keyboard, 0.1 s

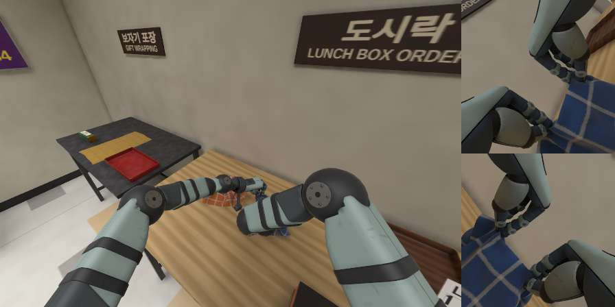R 182 541 429, 30 88 37, 45 -47 76, 0, tips 12 33 104, 17 44 106, 4 48 104, -10 40 102. L 132 539 493, 43 88 21, -83 47 -28, 0, tips 8 -36 103, 18 -40 105, 4 -48 105, -11 -40 103. Base. Camera 695, 0 56 83, 100 0 0

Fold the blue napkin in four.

R> a10 f9 s7 j1 x1 L> a9 f9 s7
